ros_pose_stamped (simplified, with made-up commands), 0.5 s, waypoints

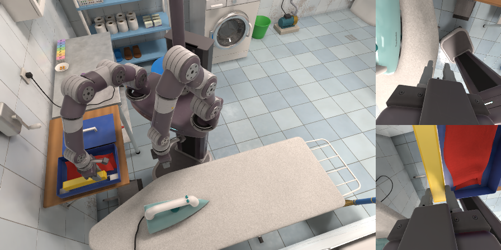R 479 -169 109, -3 3 -100, -70 -71 0, 34. L 303 121 221, 0 0 -100, -70 -72 0, 28. Base. Camera 612 430 1118, -49 -29 -82, -49 87 -2
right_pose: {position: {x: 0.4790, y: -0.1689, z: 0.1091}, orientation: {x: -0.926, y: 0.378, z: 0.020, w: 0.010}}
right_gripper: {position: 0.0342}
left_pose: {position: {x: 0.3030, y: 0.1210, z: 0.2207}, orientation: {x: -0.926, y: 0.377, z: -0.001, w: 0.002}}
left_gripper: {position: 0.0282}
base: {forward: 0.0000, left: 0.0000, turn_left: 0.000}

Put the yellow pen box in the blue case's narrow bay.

right_pose: {position: {x: 0.4796, y: -0.1710, z: 0.0821}, orientation: {x: -0.925, y: 0.373, z: 0.063, w: 0.029}}
right_gripper: {position: 0.0244}
left_pose: {position: {x: 0.3033, y: 0.1207, z: 0.2206}, orientation: {x: -0.926, y: 0.377, z: 0.000, w: 0.002}}
base: {forward: 0.0000, left: 0.0001, turn_left: 0.000}
